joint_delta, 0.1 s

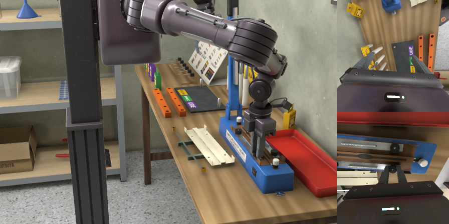R joints 79 51 -108 107 -66 -14 -46, 402 -220 83, 0 0 -100, 16 -99 0, 22. L joints 133 79 -130 126 -75 4 -150, 411 304 281, 19 -11 -98, -94 27 -22, 110. Torso joints 789. Base. Camera -105 -1372 726, 18 91 -38, 98 -20 -1

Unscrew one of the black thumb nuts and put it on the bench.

R536489453500522516216478 L500499500499501500500500 B500500500
